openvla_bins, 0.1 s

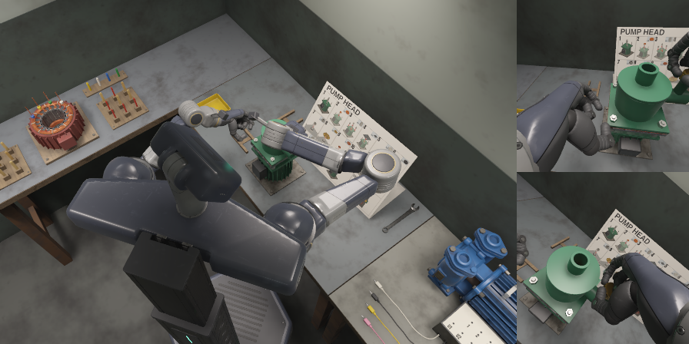R 93 -96 1470, -8 44 90, 64 -66 38, 0, tips 22 38 103, 20 60 107, 6 45 63, -10 43 56, -22 42 51. L -34 -132 1548, 53 66 54, -50 75 -43, 13, tips 17 -27 107, 17 -67 108, 7 -43 74, -10 -40 66, -21 -39 59. Base. Camera 1466, -3 -52 -86

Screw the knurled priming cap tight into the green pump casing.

128 128 128 129 134 139 0 128 128 128 128 128 128 128 128 128 128 128 128 128 128 128 128 128 128 128 128 128 34 128 128 128 128 128 128 128 128 128 128 128 128 128 128 128 128 128 128
